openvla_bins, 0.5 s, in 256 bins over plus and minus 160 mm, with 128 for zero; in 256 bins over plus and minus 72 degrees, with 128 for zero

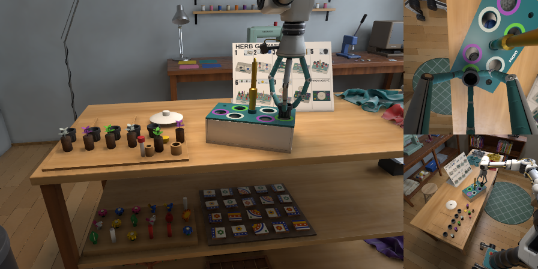R 256 -90 860, 2 91 41, 37 -39 84, 39, tips 0 -26 199, 22 14 199, -22 12 199. Base. Camera 408, -2 -91 -41

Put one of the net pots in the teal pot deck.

128 137 132 128 128 128 35 128 128 128 128 128 128 128 128 128 128 128 128
